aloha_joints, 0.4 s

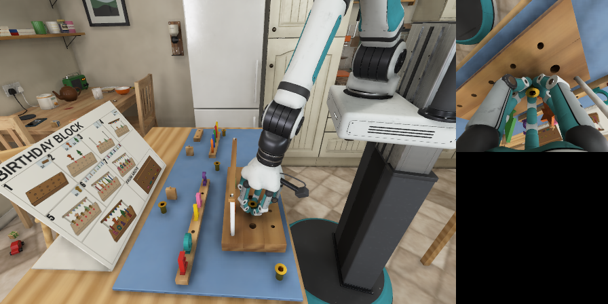R joints -56 36 115 -22 22 63, 371 406 57, 20 5 -98, 95 22 21, 12, tips 0 -14 147, 14 -4 147, 8 11 147, -8 11 147, -13 -4 147. Torso joints 766. Base. Camera 311 825 473, 25 -83 -51, -96 -27 -2
[-0.986, 0.620, 2.009, -0.388, 0.382, 1.106, 0.07, 0.000, -0.014, 0.147, 0.014, -0.004, 0.147, 0.008, 0.011, 0.147, -0.008, 0.011, 0.147, -0.013, -0.004, 0.147, 0.766, 0.000, 0.000, 0.000]

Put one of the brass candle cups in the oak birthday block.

[-0.987, 0.616, 2.009, -0.386, 0.386, 1.104, 0.09, 0.000, -0.016, 0.147, 0.014, -0.004, 0.147, 0.009, 0.012, 0.147, -0.009, 0.012, 0.147, -0.015, -0.005, 0.147, 0.766, 0.000, 0.000, 0.000]
